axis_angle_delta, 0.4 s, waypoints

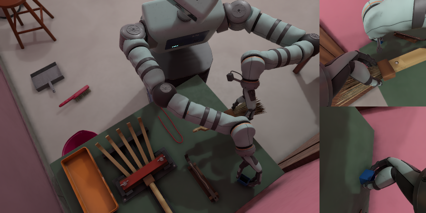R 782 39 24, 45 -47 -76, 71 70 0, 29, tips 14 18 106, 21 61 105, 3 59 104. L 548 94 76, 6 -41 -91, -97 -25 5, 40, tips 7 -11 106, 22 -61 106, 3 -67 106. Base. Camera 856 -251 947, -43 6 -90, 25 97 -5

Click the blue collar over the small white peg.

right position: 0.0 -0.1 0.5; gripper: 1.5; thumb: 0.2 2.9 -0.8; index: -0.1 -1.5 -0.4; middle: 0.1 -1.4 -0.5
left position: 0.0 0.0 0.0; gripper: 2.5; thumb: 0.3 -2.9 -0.5; index: -0.2 1.3 -0.3; middle: 0.0 1.4 -0.4
base: 0.0 0.0 0.0
